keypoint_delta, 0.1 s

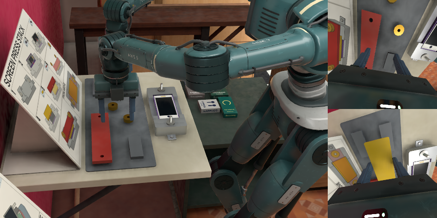R -117 677 1164, -1 100 0, 99 1 15, 57. L -102 688 964, 0 100 -1, 99 0 14, 66. Base. Camera 759, 2 57 82, 100 -3 0

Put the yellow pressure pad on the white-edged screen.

R546501474508501500496499498 L472500474498501500498499500 B500500500
